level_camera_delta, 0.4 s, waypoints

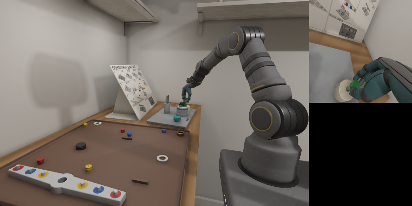R 191 208 975, -1 100 0, -40 0 92, 14, tips 13 23 104, 20 49 106, 5 49 105. Base. Camera 283, 1 23 97, 100 -3 0

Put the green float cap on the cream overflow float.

R500509500499500500487t501508498i499495499m501496498 B500500500
